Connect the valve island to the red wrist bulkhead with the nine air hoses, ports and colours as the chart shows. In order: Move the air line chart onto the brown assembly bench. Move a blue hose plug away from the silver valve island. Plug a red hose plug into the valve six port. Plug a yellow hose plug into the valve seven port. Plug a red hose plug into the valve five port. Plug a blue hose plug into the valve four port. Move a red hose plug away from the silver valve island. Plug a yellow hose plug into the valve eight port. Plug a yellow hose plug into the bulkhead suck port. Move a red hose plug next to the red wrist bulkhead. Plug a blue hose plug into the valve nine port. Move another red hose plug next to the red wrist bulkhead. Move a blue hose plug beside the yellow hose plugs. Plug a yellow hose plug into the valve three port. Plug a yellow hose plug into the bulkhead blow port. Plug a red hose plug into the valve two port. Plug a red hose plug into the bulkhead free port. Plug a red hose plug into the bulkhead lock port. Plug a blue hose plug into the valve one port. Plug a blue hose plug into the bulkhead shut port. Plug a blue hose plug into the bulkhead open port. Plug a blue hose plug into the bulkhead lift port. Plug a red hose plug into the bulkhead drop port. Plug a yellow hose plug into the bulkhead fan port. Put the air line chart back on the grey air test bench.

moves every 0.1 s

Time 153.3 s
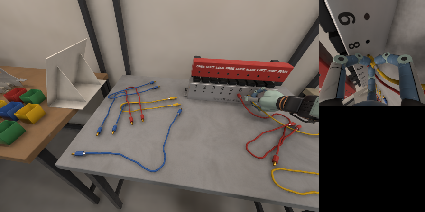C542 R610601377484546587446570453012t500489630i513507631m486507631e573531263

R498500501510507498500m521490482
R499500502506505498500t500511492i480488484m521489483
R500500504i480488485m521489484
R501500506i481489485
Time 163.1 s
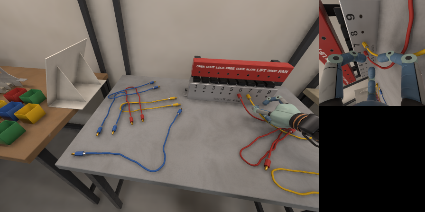C542 R610598357490539592445575462030t500477633i520511633m480511632e566521250

R507493489
hold
hold
hold
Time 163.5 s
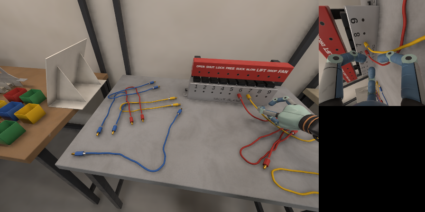C542 R612596352490539591445574462030t500477633i520512633m480511632e565521249

hold
hold
hold
hold
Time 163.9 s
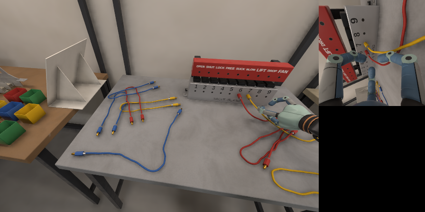C542 R612596352490539591445574462030t500477633i520512633m480511632e565521249

hold
hold
hold
hold
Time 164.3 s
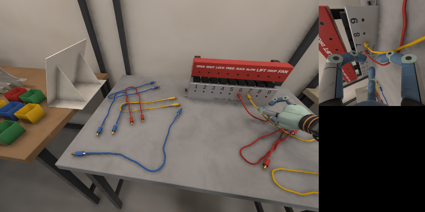C542 R612596352490539591445574462030t500477633i520512633m480511632e565521249

hold
hold
hold
hold
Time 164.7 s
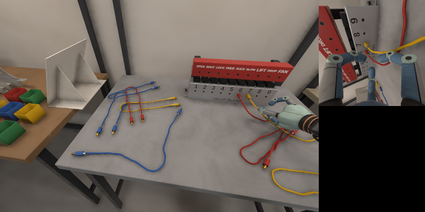C542 R612596352490539591445574462030t500477633i520512633m480511632e565521249

hold
hold
hold
hold
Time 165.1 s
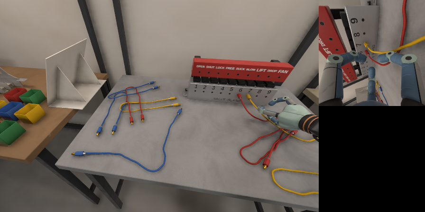C542 R612596352490539591445574462030t500477633i520512633m480511632e565521249

R497489500i499499500m501500500
R494481500500499499500t500502499i496498498m503498499
R492485501499493491500t500499500i500499500m500501500
R491494501499487483500t500501500m501500500
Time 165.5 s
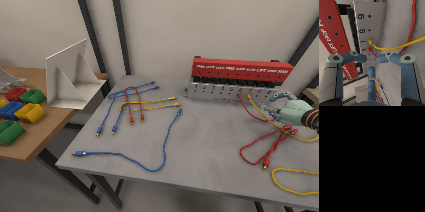C542 R610590352488540591451577459027t500478632i518510632m481511632e563519246

R491498501499485480500m500500501
R492498501499485479500i501501500
R493500501499485480500
R493500501499484480500
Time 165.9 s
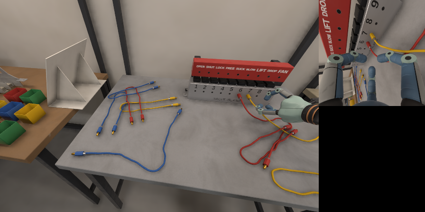C542 R606590353482547586488586451028t500479632i519511632m481511633e562519246

R493500501499484480500t500499500
R494499501499484481500
R495500501500484481500
R495500501500484481500
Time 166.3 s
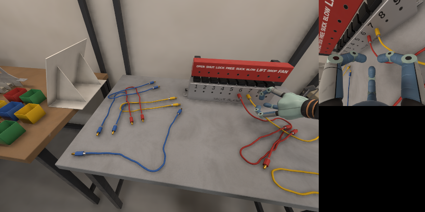C542 R603590353476554581526583451028t500478633i519511632m481511633e563519247

R494500501500483481500
R494500501500483481500
R495500501500483481500
R495500501500483481500
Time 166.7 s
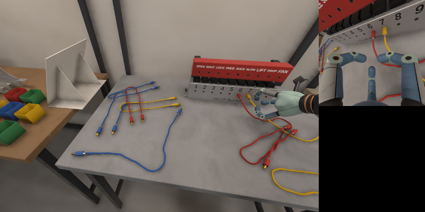C542 R601590353474561575556573461028t500478633i519511632m481511633e563520248

R495500501500483482500
R495500501500482482500
R495499501500482482500
R495500501500482483500
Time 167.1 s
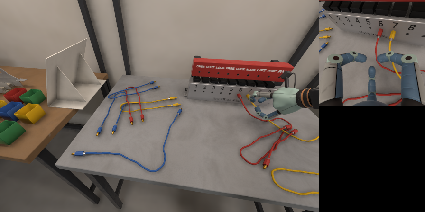C542 R598591353473570566585549483028t500478633i519511632m481511633e562520249

R494500501500482483500
R494500501500481483500
R495500501500481483500
R496500501500481483500
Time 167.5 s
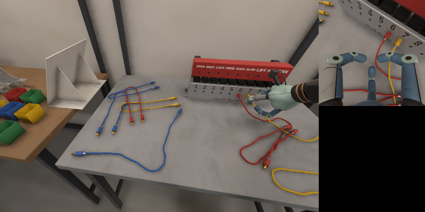C542 R596591353474577559596525509028t500478633i519511632m481511633e562520250

R495500501500480483500
R495500501500480484500
R494500501499481484500
R495500501499481484500
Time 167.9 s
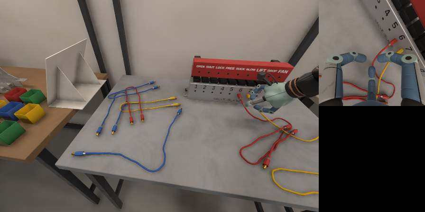C542 R594591353478583551592501538028t500478633i519511632m481511633e561521251

R495500501499480485500
R495501501499480485500
R494501501499480485500
R494500501499480485500
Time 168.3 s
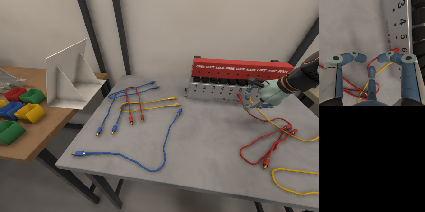C542 R592592354483588544577484561028t500478633i519511632m481511633e560521252

R495500501498479485500
R495501500498479485500
R494501501498480486500
R495500501497479486500
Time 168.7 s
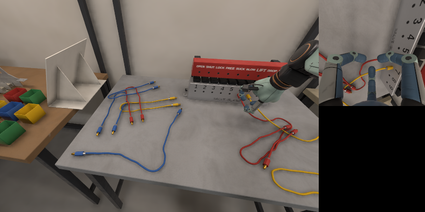C542 R590592354491592537545470584028t500478633i519511632m481511633e559521253

R495500501497479486500
R494500501497479486500
R494500501496479486500
R494501501496479487500
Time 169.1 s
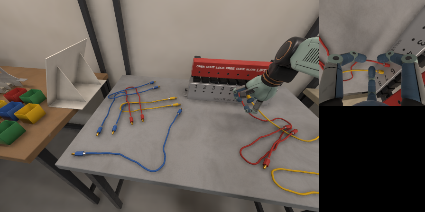C542 R588592354501595531508470595028t500478633i519511632m481511633e558522254

R494501501496479487500
R494500500495479487500
R494501500495479487500
R495501501495479487500
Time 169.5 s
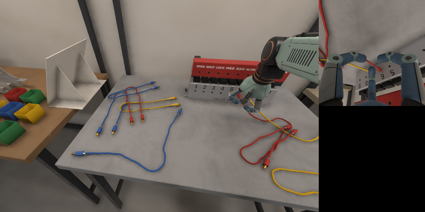C542 R586593354510596525472478594028t500478633i519511632m481511633e556522255

R494501501494479487500
R493501501494479487500
R493501501494479487500
R494501500493478487500
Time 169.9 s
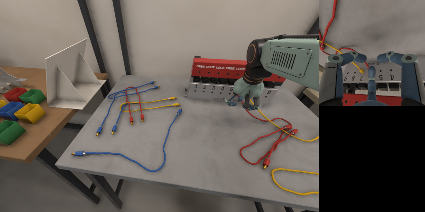C542 R583593354521595522441495580028t500478633i519511632m481511633e554522256

R494501500493479488500
R493501501493479488500
R493501501492479487500
R493502500491480487500
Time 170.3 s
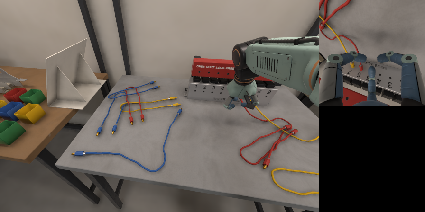C542 R581593354533592520419517556028t500478633i519511632m481511633e552523257

R493502500491480488500
R493502500491480488500
R493501500491480488500
R493501501491480488500
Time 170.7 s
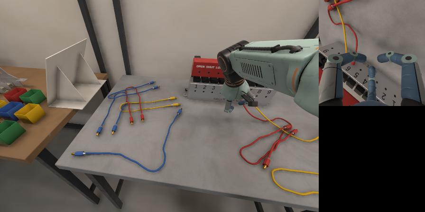C542 R578594354543588519411538525028t500478633i519511632m481511633e550523258

R492502501490480487500
R491502500490480487500
R491502500490481488500
R492502500490482489500
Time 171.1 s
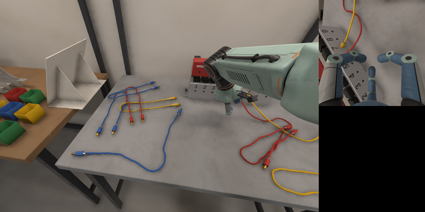C542 R575594355553582520417556491028t500478633i519511632m481511633e547523258

R493501500492485490500
R494501500494490493500
R497501500497495496500
hold
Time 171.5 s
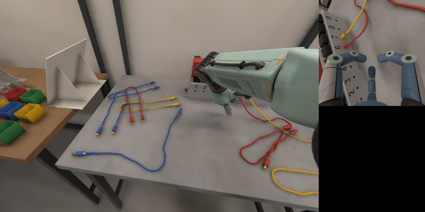C542 R573595355559578521427562473028t500478633i519511632m481511633e546523258

R500499500
hold
hold
hold
B500499500
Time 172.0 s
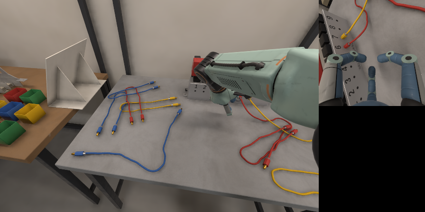C542 R573595355559578522427563473028t500478633i519511632m481511633e546523258

B499495500
B497490500
B496485500
B495480500
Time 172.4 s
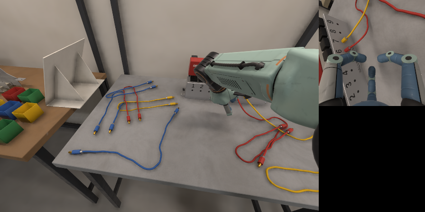C542 R573594355559578522427563473028t500478633i519511632m481511633e545523259

B495476500
B494473500
B493470500
B492467500
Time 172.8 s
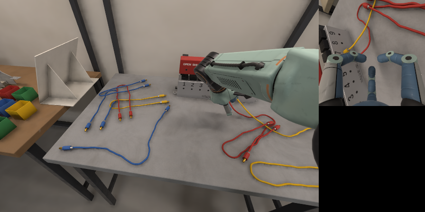C542 R573594355559578522427563473028t500478633i519511632m481511633e545523259

B491465500
B491464501
B491464501
B492464500
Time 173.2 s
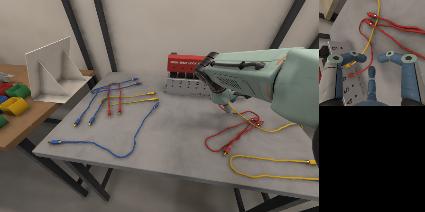C542 R573595355559578522427563473028t500478633i519511632m481511633e544523259

B492465500
B492467500
B492469500
B493472500
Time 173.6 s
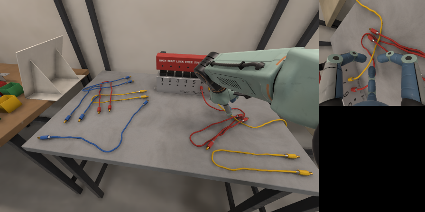C542 R573594355559578522427563473028t500478633i519511632m481511633e544523259

B494476500
B496480500
B497485500
B497490500
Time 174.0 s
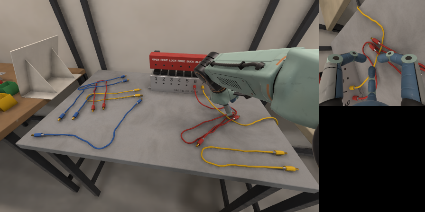C542 R573595355559578522427563473028t500478633i519511632m481511633e545523258

B498495500
R499500500
hold
hold
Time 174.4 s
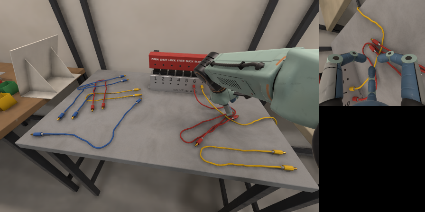C542 R573595355559578522427563473028t500478633i519511632m481511633e546523258

hold
hold
R499500500
R498500500
R498500500
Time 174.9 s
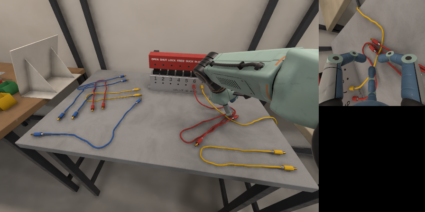C542 R572595355559578522427563473028t500478633i519511632m481511633e546523258

hold
hold
R506504502500505504500
R511508505500511507500
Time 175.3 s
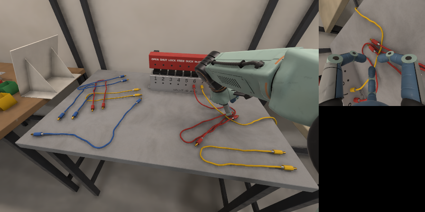C542 R574596356557580519423560477028t500478633i519511632m481511633e546524259

R514510506499513509500
R514509506499513509500
R514509505500513509500
R513509506500513509500
